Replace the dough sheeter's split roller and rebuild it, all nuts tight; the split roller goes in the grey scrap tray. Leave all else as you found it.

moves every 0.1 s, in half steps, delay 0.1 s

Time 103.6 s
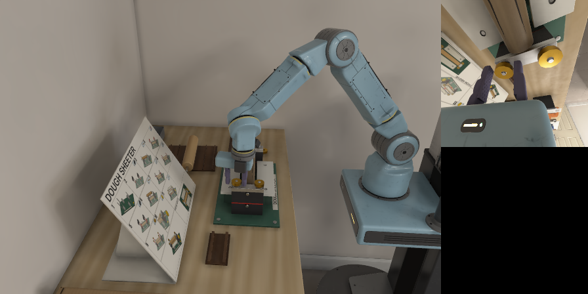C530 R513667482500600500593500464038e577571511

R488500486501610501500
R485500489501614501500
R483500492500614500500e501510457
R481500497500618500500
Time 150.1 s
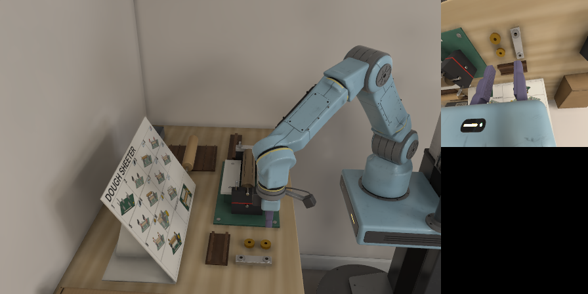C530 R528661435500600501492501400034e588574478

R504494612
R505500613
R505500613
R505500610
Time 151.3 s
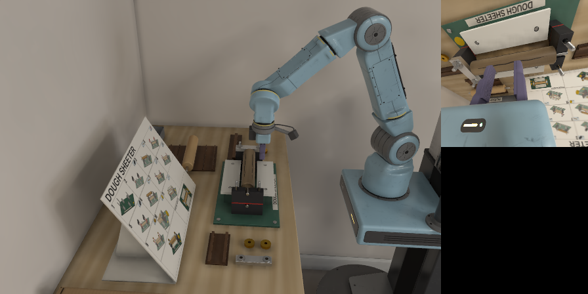C530 R530658509500600500491500400034e597559512

R503502609
R503512589
R502522566
R503516538
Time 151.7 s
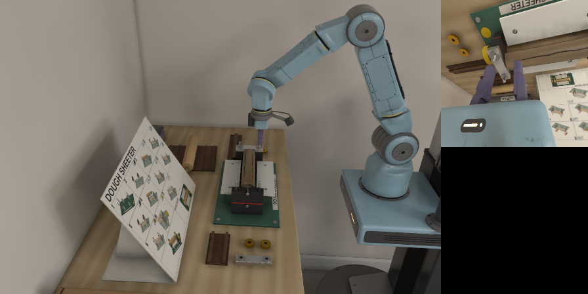C530 R531659532500600500491500400034e596559520

R501504511
hold
hold
R500518500
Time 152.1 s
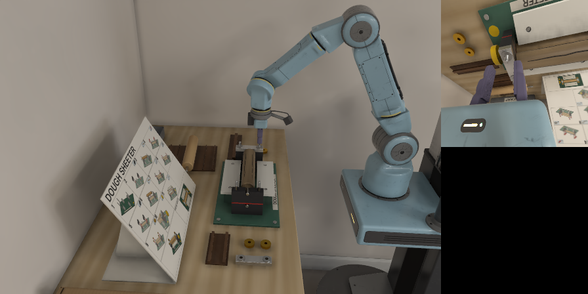C530 R531661537500600500491500400034e595560522

R501536499
R500542497
R500536497
R500524500
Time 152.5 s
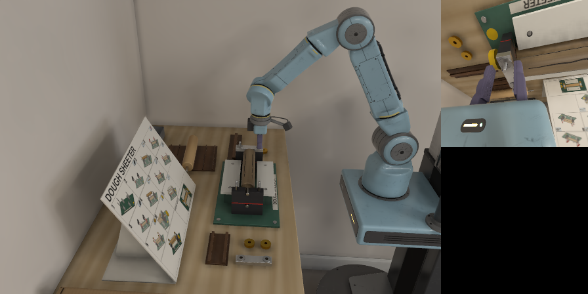C530 R531667537500600500491500400034e592562522

R500512503500500500481
R500502506
R500500508
hold
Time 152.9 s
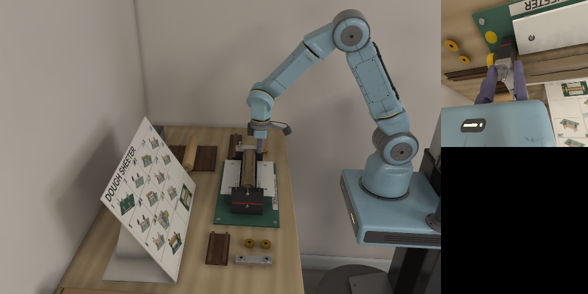C530 R531670537500600501491501400025e589563523

hold
hold
hold
R500478500
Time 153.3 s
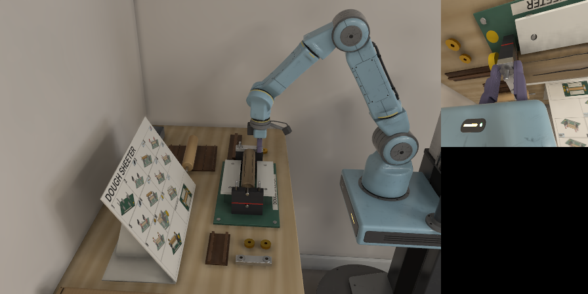C530 R531670538500600500491500400023e589563523

R500458500
R501444499500500500490
R502440504
R505440527
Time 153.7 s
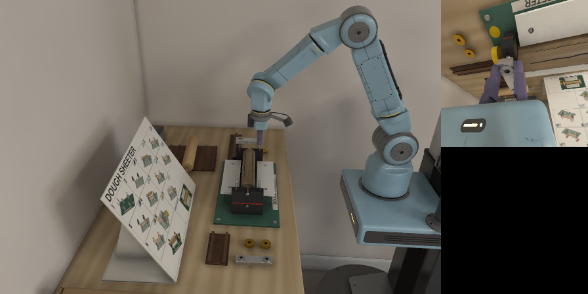C530 R531661538500600500491500400023e594560523

R514446553
R520470578
R526488597
R526500602
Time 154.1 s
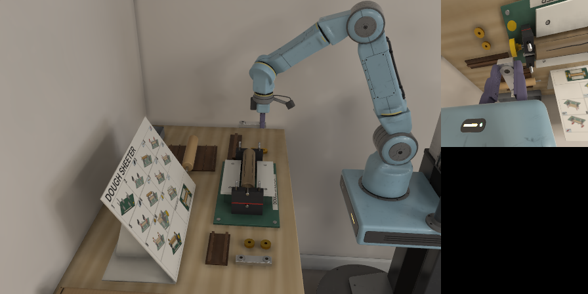C530 R534652551500600501491501400023e600558526

R526502599
R526504602500500500500
R526514599
R522538585
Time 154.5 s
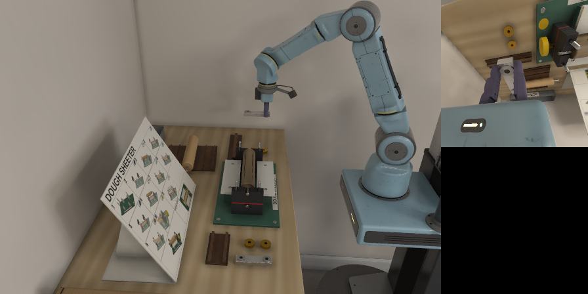C530 R540652574500600500491500400023e600559534

R517564570
R510588545
R504600520
R502604504
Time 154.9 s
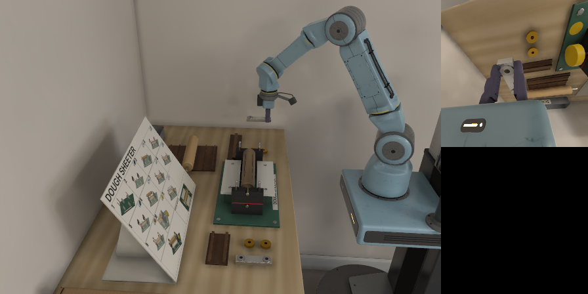C530 R543668587501600500491500400023e593564544

R500602500
R500588500
R500566500
R500542500
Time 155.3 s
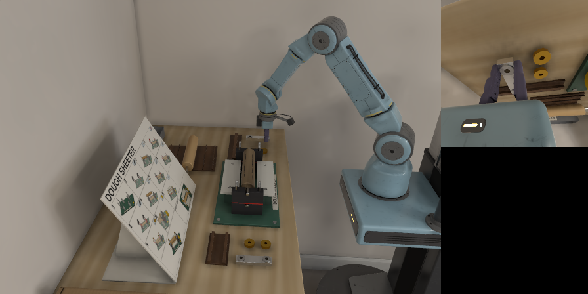C530 R544689588500600500491500400023e582573551

R499524499
R500514497
R501512499
hold
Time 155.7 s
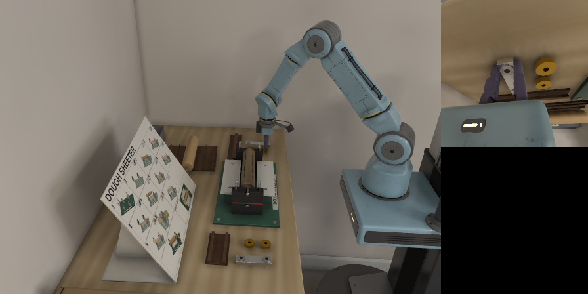C530 R543694587500600500491500400023e579577553

hold
R500500500
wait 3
R500500500500500500511
hold
hold
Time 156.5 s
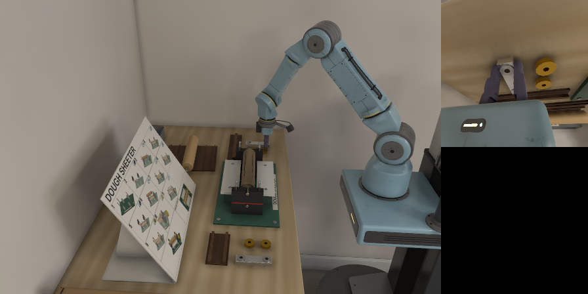C530 R543694587500600500491500400024e579577553

hold
hold
hold
R503468497500488500500
R507432493500476500500
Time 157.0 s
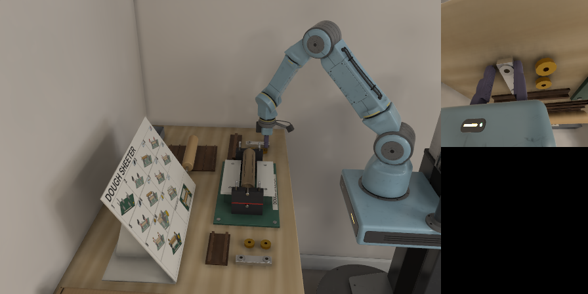C530 R543694587500600500491500400034e579577553

R511404494500464500500
R510392495500452500500
R508388488499444499500
R503398473499442499520
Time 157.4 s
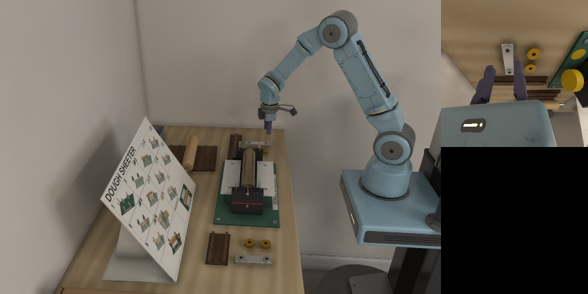C530 R545675586500600501518501402034e591566548

R493428445500446500500
R484456417500450500500
R476480399499456499500
R473494396499462499500
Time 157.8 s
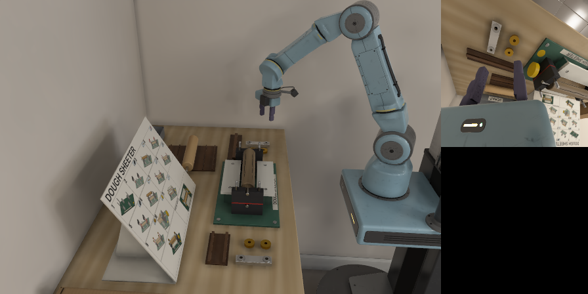C530 R544658575500600501556501417054e602559540

R471502395500464500500
R473500396500466500500
R471500395500464500500
R473502396500464500500
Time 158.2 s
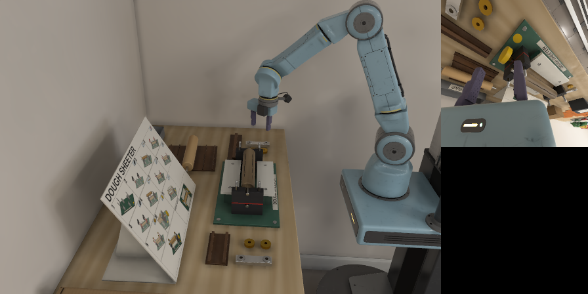C530 R538657551500600501577500437054e602558533

R471502395499464499500
R472500401499466499500
R469500398499466501500
R470504405499466501500
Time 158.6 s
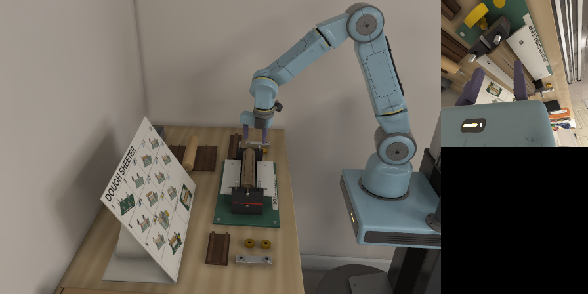C530 R532657528501600500592499460054e599558527

R477524427500460500500
R485542457500460500500
R493532480500476500500
R498512493
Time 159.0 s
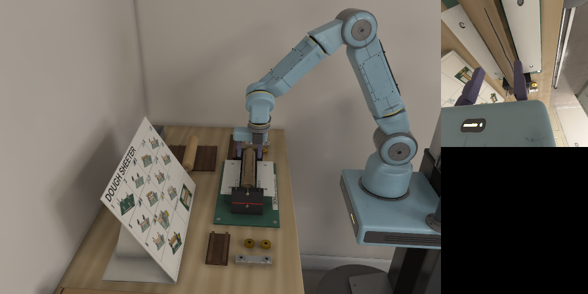C530 R527662512500600501599500488054e592562524

hold
hold
hold
R500520503
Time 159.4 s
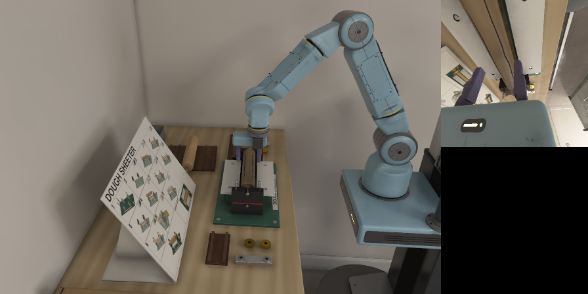C530 R527664511500600500600500491054e590562524

R500542503
R499550501
R497542500
R500528500
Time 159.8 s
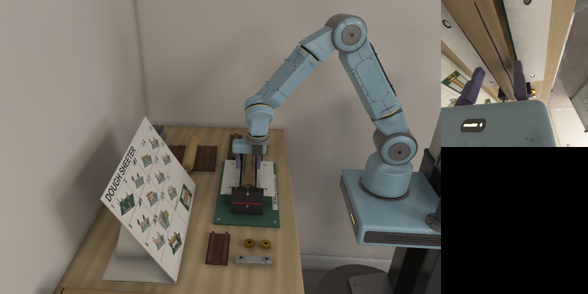C530 R526672512500600500600500491054e586564524

R497512500500498500479
R496502502
R493500502
R494500500
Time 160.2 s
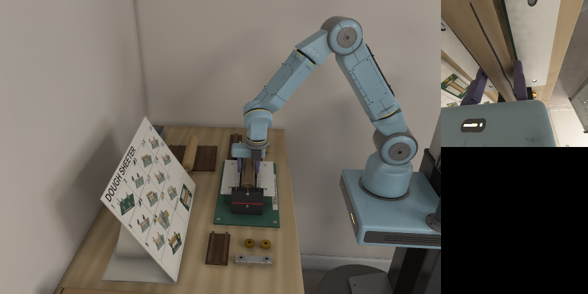C530 R526675512500600500600500492042e584566524

hold
hold
hold
hold
R500476500
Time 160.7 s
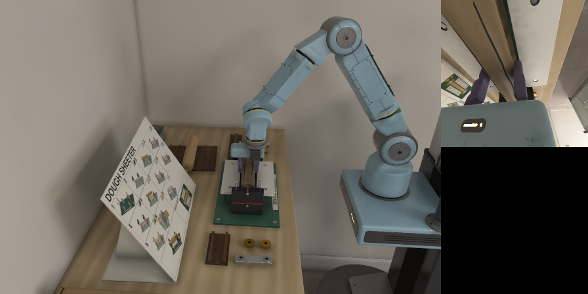C530 R525675512500600500600500492041e583566524

R500450500
R500434500
R497428503499500501500
R485436516499500504500
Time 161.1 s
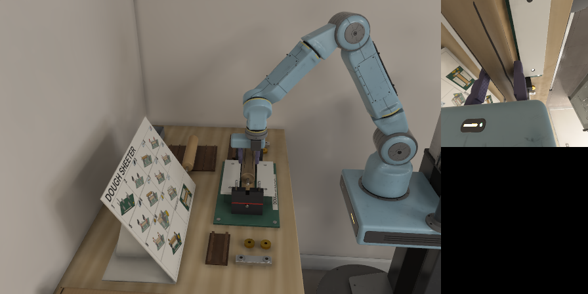C530 R525664512500600500600500492041e588563524

R470446535500502508500
R452472559501502514500
R435494576502500518500
R426502587502500521500
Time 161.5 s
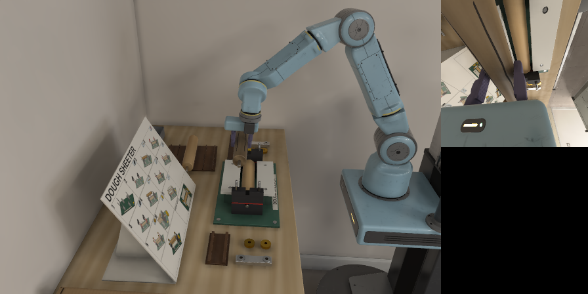C530 R517655522492600500599508491041e592561527

R429502584502500521500
R430502585504500522500
R427502585502500524500
R426502584501498523500
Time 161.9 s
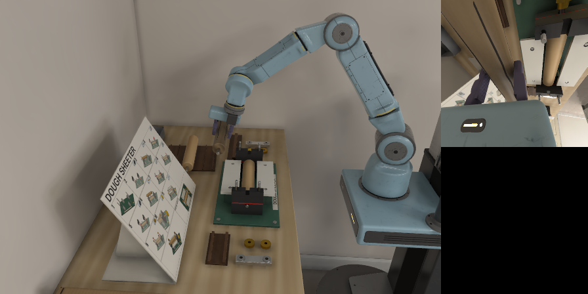C530 R501656541477597503597523491041e586566535

R423502584501498523500
R418506574502500524500
R410508566503500527500
R399512554503500530500
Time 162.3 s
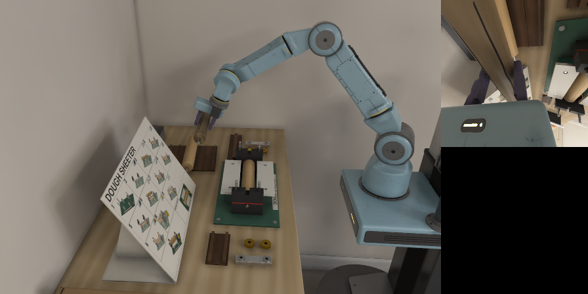C530 R484657558461592503592539492041e578574545

R393516540503500530500
R388520525503500530500
R386522515503500532500
R386522512503500532500
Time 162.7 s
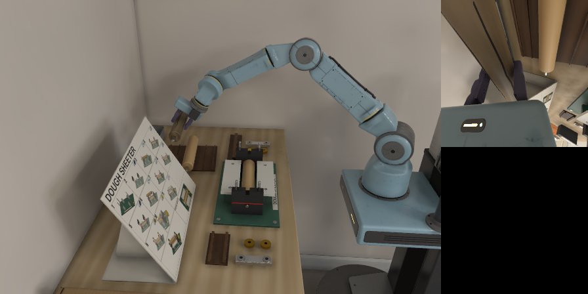C530 R460662567443582505581558493041e567587552

R384522511503500532500
R391522509503500530500
R403518506503500527500
R415524504502500524500
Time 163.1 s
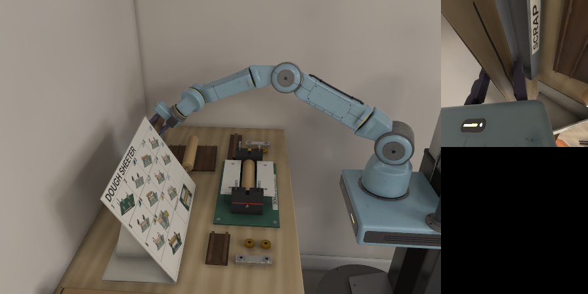C530 R436667570427567507567574494041e554607553

R435540503501500520500
R445548501499498516500
R459552500501498511500
R479560500
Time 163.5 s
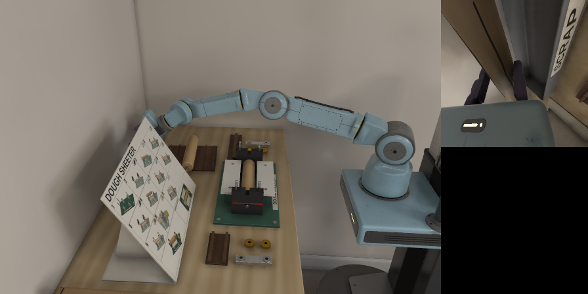C530 R423676572419558507558582494041e544631552

R491546498
R497522497
hold
hold
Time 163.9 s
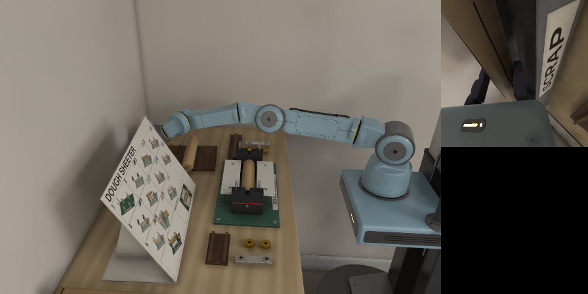C530 R421685572418557507556582495041e542644550

hold
R500502500
R500504500
R499508499
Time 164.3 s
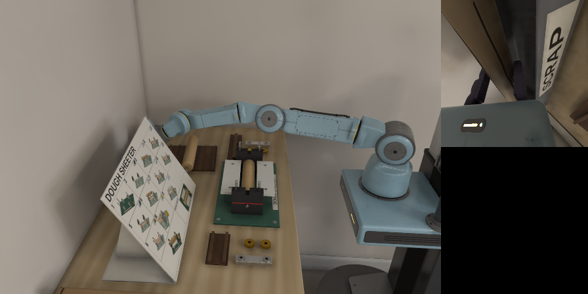C530 R421685572418557507557582495041e542644550

R500510497
R500510500500500503500
R501508501
R500508500
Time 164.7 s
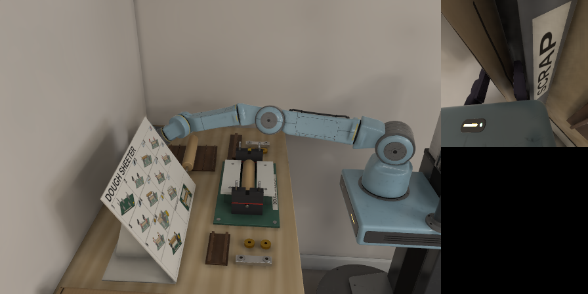C530 R421688572418556508556583495041e542645550

R500498500
hold
hold
hold
hold
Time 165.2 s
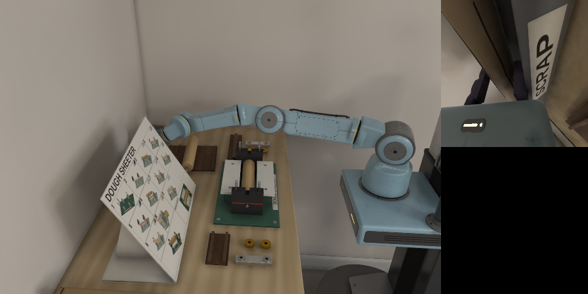C530 R421688571418556507556583495041e542645550

hold
R499498499500500500510
R499500499500500500507
hold
hold
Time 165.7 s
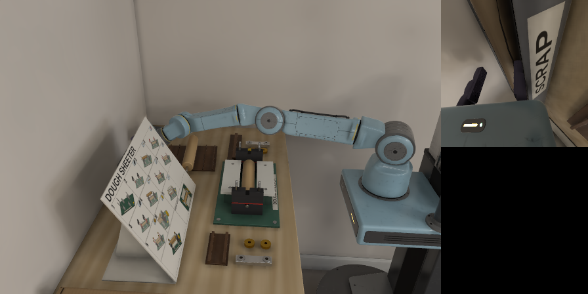C530 R421687571418556508556583495049e542645550

R500504500
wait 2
R514478499500500497500
R528454499500500494506
R554444498499500483500
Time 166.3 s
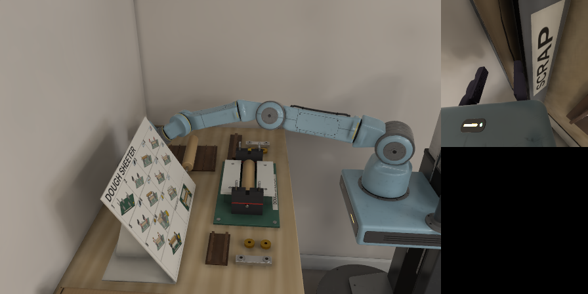C530 R423684571418557507557582495048e543641551

R582458494497502465500
R597470491495502452500
R600478491495500446500
R599488490495500444500
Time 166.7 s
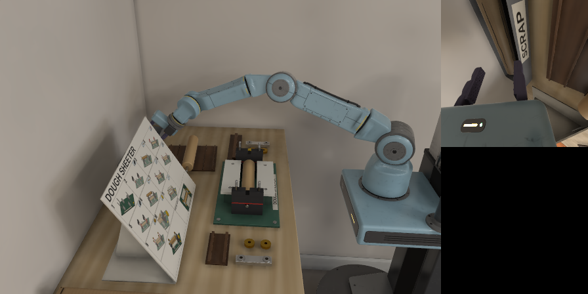C530 R440676569437577506577564493054e550616553

R599490490496498442500
R594496489496496445500
R594500489496496445500
R586502489496496448500
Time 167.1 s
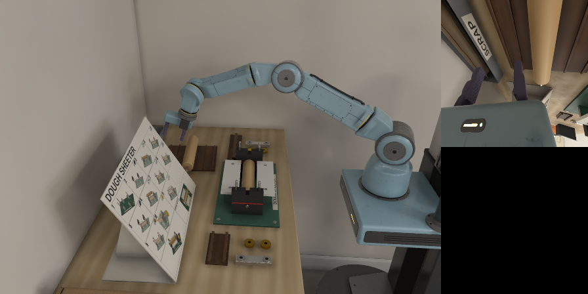C530 R462674567473596502596527493054e553606551

R572500490495496455500
R544502494496498472500
R518500495498500487500
hold
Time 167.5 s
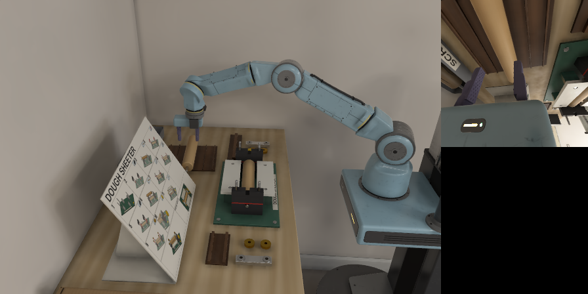C530 R474674566499600500600501495054e553605549

R500500500
hold
hold
R500532500
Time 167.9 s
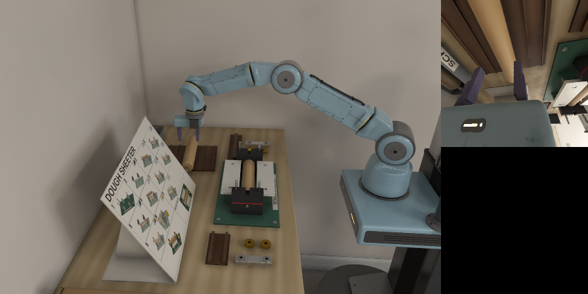C530 R474674566500600500600500495054e553605549

R500564500
R499574501
R499562501
R499538501
